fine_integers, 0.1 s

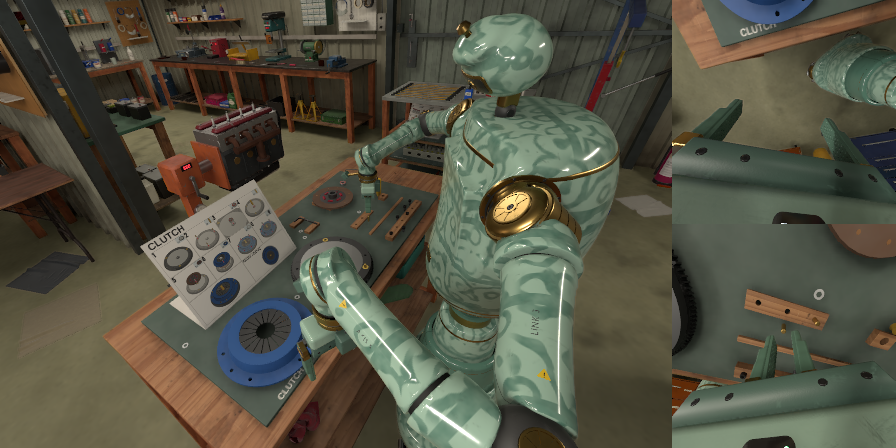R 337 -345 78, 0 0 -100, 8 -100 0, 22. L 344 351 207, 0 1 -100, -79 -62 0, 110. Base. Camera 266 664 750, 16 -79 -59, -99 -15 -7
33692,-34456,7831,-31384,-1188,32,2200,34387,35083,20708,-28215,13750,100,11000,0,0,0

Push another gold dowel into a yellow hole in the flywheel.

33550,-34350,6096,-31389,-1185,34,2200,34399,35087,20695,-28215,13752,101,11000,5,-2,4
